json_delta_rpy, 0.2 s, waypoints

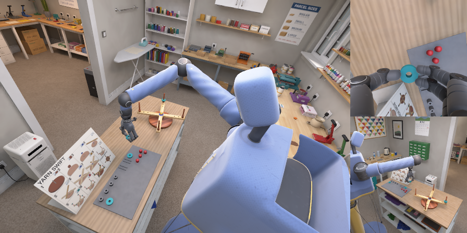R 770 -24 141, -1 0 -100, -100 0 1, 31, tips 0 -28 158, 15 26 160, -15 25 160. Base. Camera 89 475 1093, 40 -65 -65, -78 -61 13

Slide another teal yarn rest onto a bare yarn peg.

{"arm": {"position": {"x": 32.0, "y": -42.4, "z": 11.6}, "rotation": {"roll": -0.2, "pitch": -0.2, "yaw": -0.1}, "grip": 0.11, "thumb": {"thumb_x": 0.0, "thumb_y": 3.5, "thumb_z": -1.2}, "index": {"index_x": 0.0, "index_y": -4.5, "index_z": -1.5}, "middle": {"middle_x": 0.0, "middle_y": -3.1, "middle_z": -1.2}}}
